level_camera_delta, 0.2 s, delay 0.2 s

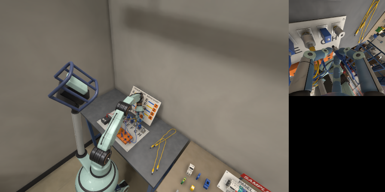R 32 1073 895, 9 74 -67, 26 -66 -70, 18, tips 0 -23 147, 14 6 147, -11 6 146. Base. Camera 1191, 5 64 77, 100 -7 0

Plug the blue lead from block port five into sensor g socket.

R499516499500500501485i491500497m508499497
